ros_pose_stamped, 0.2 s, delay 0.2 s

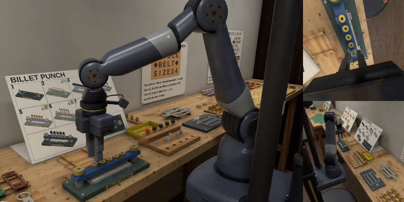R 297 411 90, 1 0 -100, -100 0 -1, 23. Base. Camera -239 779 413, 65 -72 -26, -74 -68 3
pose: {position: {x: 0.2970, y: 0.4110, z: 0.0900}, orientation: {x: -0.708, y: 0.706, z: -0.001, w: 0.003}}
gripper: {position: 0.0234}
base: {forward: 0.0000, left: 0.0000, turn_left: 0.000}

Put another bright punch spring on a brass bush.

pose: {position: {x: 0.3004, y: 0.3504, z: 0.1079}, orientation: {x: -0.676, y: 0.737, z: -0.001, w: 0.003}}
base: {forward: 0.0000, left: -0.0001, turn_left: 0.000}
